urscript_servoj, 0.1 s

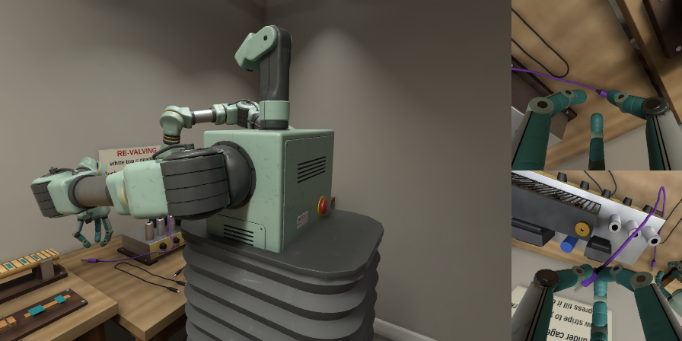R joints 114 28 -108 93 -111 95 136, 575 -152 261, 23 -5 -97, 22 98 0, 6, tips 0 -14 145, 7 7 143, -3 8 143. L joints 80 13 -80 56 -139 108 92, 642 99 89, 5 -1 -100, 11 99 0, 32, tips 0 24 147, 21 -12 146, -21 -12 147. Torso joints 422. Base. Camera -267 516 482, 54 -82 -17, -83 -55 1
servoj([1.9945, 0.4963, -1.8875, 1.6233, -1.9417, 1.6538, 2.3741]) # right
rq_move(245) # right
set_thumb([0.000, -0.014, 0.145]) # right
set_index([0.007, 0.007, 0.143]) # right
set_middle([-0.003, 0.008, 0.143]) # right
servoj([1.3970, 0.2202, -1.3895, 0.9800, -2.4235, 1.8762, 1.6003]) # left
rq_move(198) # left
set_thumb([0.000, 0.024, 0.147]) # left
set_index([0.021, -0.012, 0.146]) # left
set_middle([-0.021, -0.012, 0.147]) # left
set_torso([0.422])
set_base([0.000, 0.000, 0.0000])

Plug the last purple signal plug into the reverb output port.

rq_move(223) # right
set_thumb([0.000, 0.010, 0.130]) # right
set_index([-0.017, -0.009, 0.123]) # right
set_middle([0.018, -0.011, 0.122]) # right
servoj([1.3948, 0.2190, -1.3871, 0.9787, -2.4279, 1.8730, 1.6143]) # left
set_middle([-0.021, -0.012, 0.146]) # left
set_base([0.000, 0.000, 0.0001])
